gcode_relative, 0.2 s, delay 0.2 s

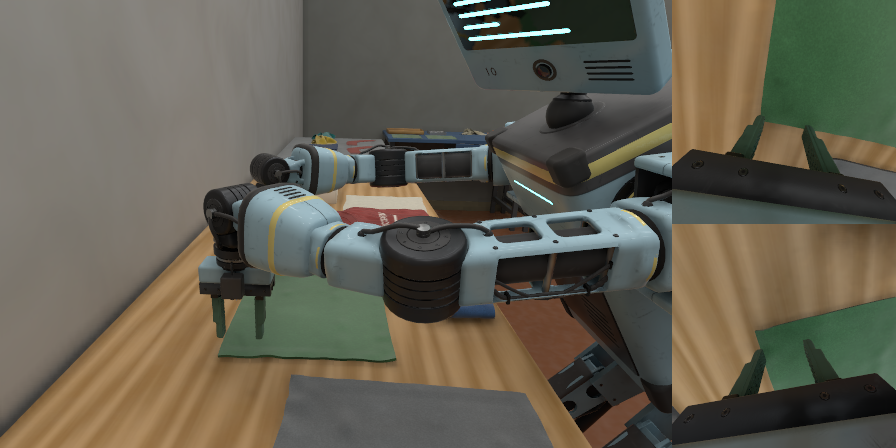R 662 -198 45, 0 0 -100, -100 0 0, 53. L 662 117 47, 0 0 -100, -100 0 0, 53. Base. Camera 493 764 441, 2 -95 -30, -100 -3 2

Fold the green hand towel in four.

T1 G91 G1 X1.5 Y-4.5 Z-14.9 A0.2 B0.5 C-0.5 S53.5
T2 G91 G1 X1.0 Y-0.1 Z-13.5 A0.2 B0.5 C0.0 S53.0
